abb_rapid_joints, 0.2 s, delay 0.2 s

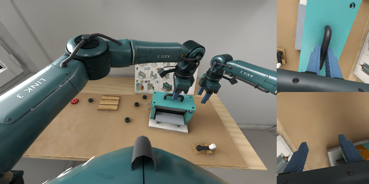R joints 79 51 -86 76 -92 89 -57, 516 -343 105, -10 2 -99, -98 14 10, 62. L joints 98 -16 -100 59 -78 84 -25, 447 -157 185, 1 0 -100, 99 -14 1, 11. Torso joints 459. Base. Camera 111 3 539, 71 2 -71, 3 -100 0
T_ROB_R: MoveAbsJ [79.0,50.5,-85.8,75.6,-92.2,89.0,-56.8], vmax, fine, tool0;
T_ROB_R: g_MoveTo 62.0;
T_ROB_L: MoveAbsJ [98.0,-16.1,-99.9,58.7,-77.7,83.6,-24.7], vmax, fine, tool0;
T_ROB_L: g_MoveTo 11.3;
Set_torso [458.9];
Set_base [0.0,0.0,0.0];

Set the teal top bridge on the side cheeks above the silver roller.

T_ROB_R: MoveAbsJ [79.0,50.6,-85.8,75.7,-92.2,89.0,-56.8], vmax, fine, tool0;
T_ROB_L: MoveAbsJ [97.1,-16.2,-100.6,58.8,-78.3,82.7,-24.6], vmax, fine, tool0;
T_ROB_L: g_MoveTo 0.0;
